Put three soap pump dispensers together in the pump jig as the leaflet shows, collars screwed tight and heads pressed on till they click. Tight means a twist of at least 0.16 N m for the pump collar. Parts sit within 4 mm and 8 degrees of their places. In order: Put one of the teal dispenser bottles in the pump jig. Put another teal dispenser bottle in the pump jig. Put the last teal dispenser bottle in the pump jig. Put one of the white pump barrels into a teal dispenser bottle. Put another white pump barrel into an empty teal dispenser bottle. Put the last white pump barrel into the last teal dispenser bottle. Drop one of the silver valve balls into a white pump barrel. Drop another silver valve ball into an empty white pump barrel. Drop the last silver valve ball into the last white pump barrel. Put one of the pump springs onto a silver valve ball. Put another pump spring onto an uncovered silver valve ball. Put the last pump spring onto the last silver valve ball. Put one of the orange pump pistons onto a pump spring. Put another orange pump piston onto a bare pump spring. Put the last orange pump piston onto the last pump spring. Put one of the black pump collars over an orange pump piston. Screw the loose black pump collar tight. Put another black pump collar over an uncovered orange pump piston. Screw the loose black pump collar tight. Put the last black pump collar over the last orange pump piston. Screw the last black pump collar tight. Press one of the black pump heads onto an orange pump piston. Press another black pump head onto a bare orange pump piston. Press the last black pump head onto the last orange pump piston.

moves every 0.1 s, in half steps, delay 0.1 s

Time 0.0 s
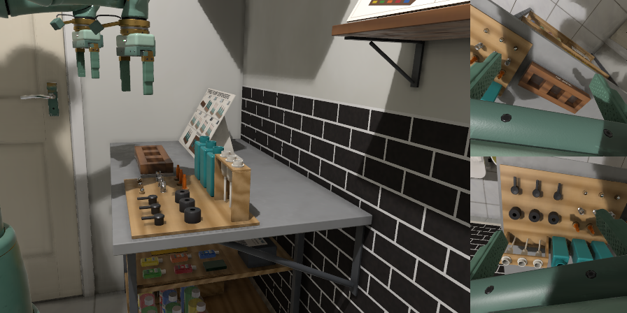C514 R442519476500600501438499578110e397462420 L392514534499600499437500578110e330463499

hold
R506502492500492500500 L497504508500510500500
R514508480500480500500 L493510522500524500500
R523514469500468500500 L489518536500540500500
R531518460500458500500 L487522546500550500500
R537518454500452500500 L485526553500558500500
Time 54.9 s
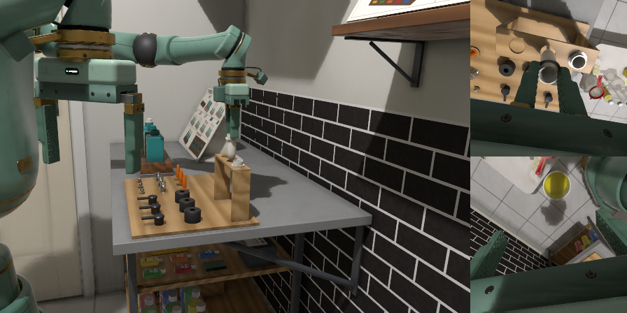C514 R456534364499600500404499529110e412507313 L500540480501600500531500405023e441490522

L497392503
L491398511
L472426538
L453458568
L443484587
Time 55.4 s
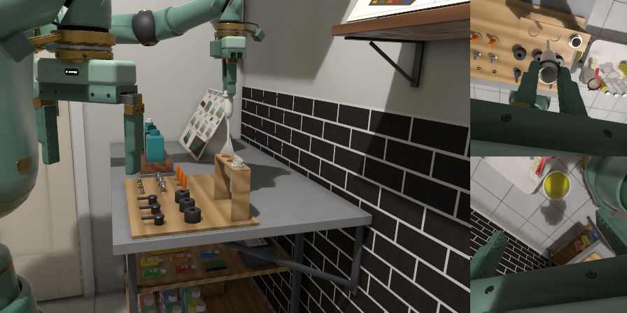C514 R456534364499600500404499529110e412507313 L495518487501600500531500405023e437478530

L440498592
L439504591
L439504591
L438504594
L438504594
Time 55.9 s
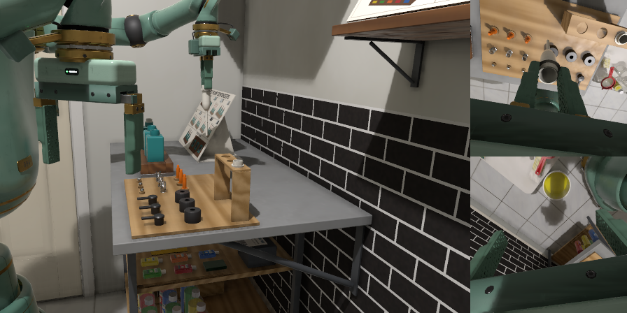C514 R456534364499600500404499529110e412507313 L477518514501600500531499405023e421479553

L439504591
L439504591
L440506592501500502500
L438506594
L437504592
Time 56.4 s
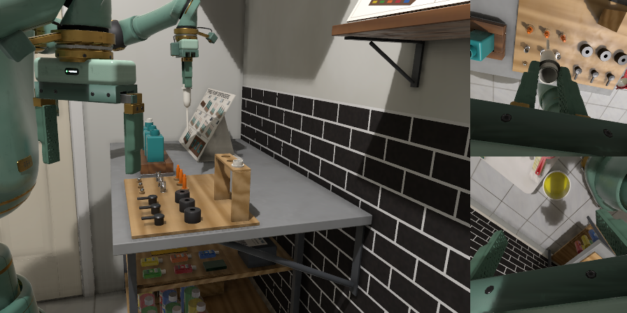C514 R456534364499600500404499529110e412507313 L461519538501600500531500405023e400482569

L439504591
L439504591
L440504592
L440502592
L439502591
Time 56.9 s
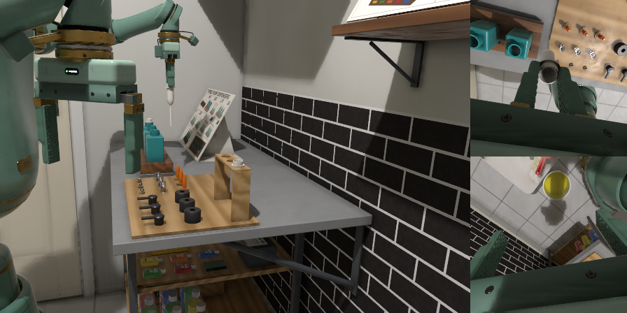C514 R456534364499600500404499529110e412507313 L447520560500600499531499405023e378483575

L440504590
L440504590
L440502590
L443502587503500500500
L456502568
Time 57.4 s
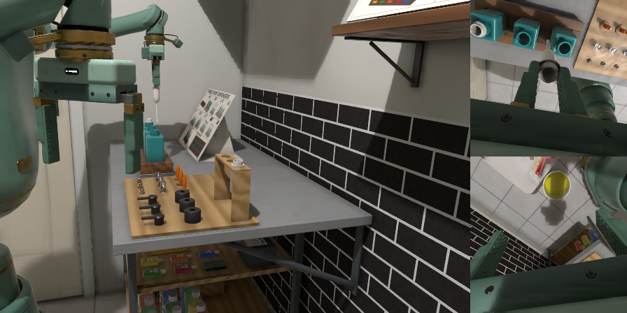C514 R456534364499600500404499529110e412507313 L431521584500600499531499405023e360483576

L470500545e479504500
L484500522e493508501
L495500507
hold
hold
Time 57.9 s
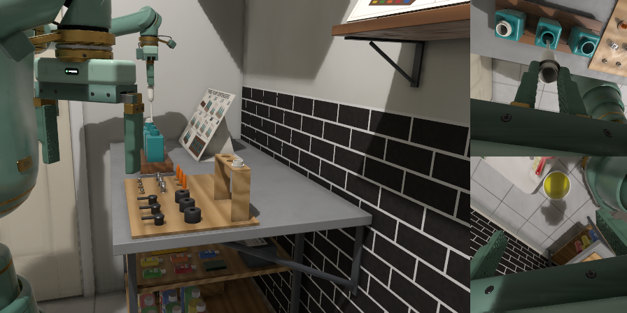C514 R456534364499600500404499529110e412507313 L427521590500600500531500405023e358484576

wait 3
L500498500
hold
hold
L500500500
L500506500
L498534501
L498566501
L500578503
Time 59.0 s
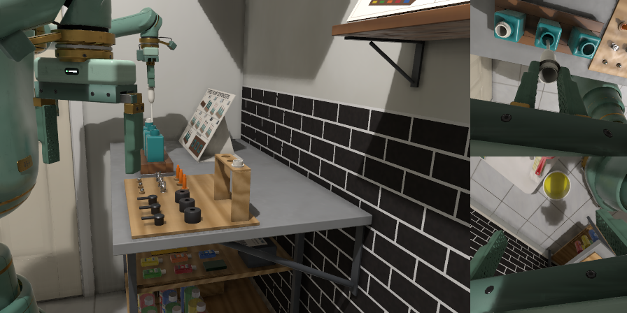C514 R456534364499600500404499529110e412507313 L427526590500600500531500405023e357484576

L501574502
L500566500
L499562498
L498560501
L498560501
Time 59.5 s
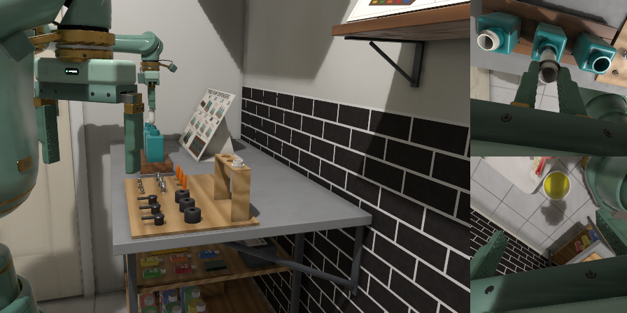C514 R456534364499600500404499529110e412507313 L427547591500600500531500405023e356485576

L498550501
L498538501
L500524500
L500514500
hold
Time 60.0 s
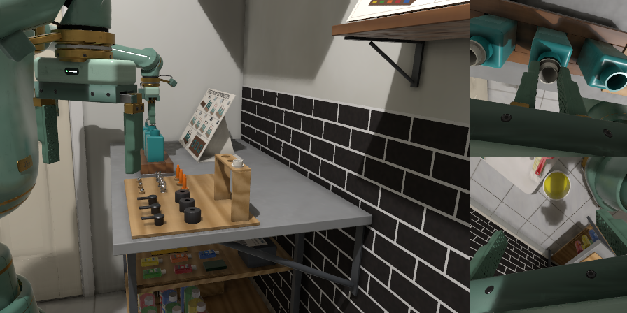C514 R456534364499600500404499529110e412507313 L427557591500600500531500405023e357485576

hold
hold
L500500500500500500515
hold
hold
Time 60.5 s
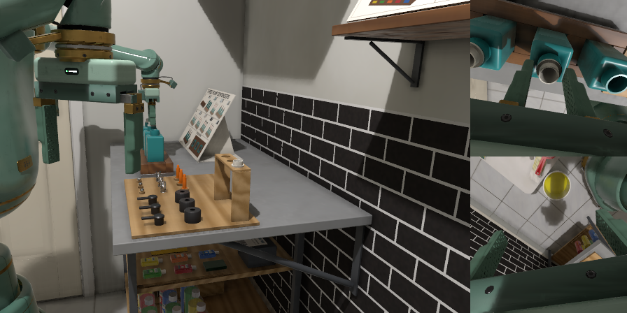C514 R456534364499600500404499529110e412507313 L427557591500600500531500405038e358485576

hold
L499488498
L502470496
L514460477
L534464444
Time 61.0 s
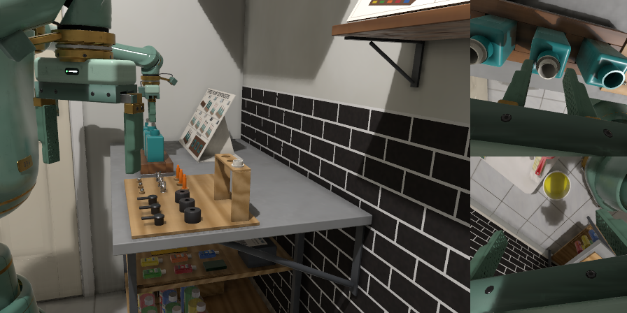C514 R455534364499600500404499529110e412507313 L429551588500600500531500405038e357485576

L549476420
L556492409
L556502409
L557504407
L557504407
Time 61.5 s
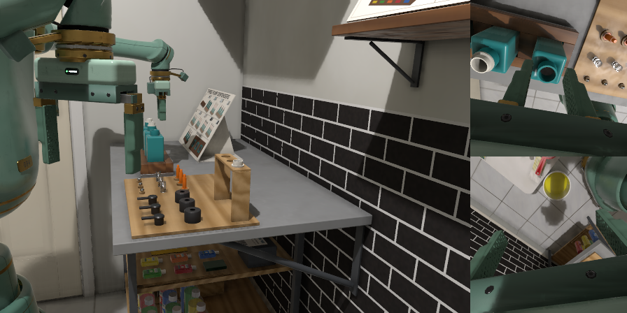C514 R456534364499600500404499529110e412507313 L442549566500600501531501405038e371486576

L557504407e573504492
L557502407e576498487
L557502407499500498500
L556504406
L556504406
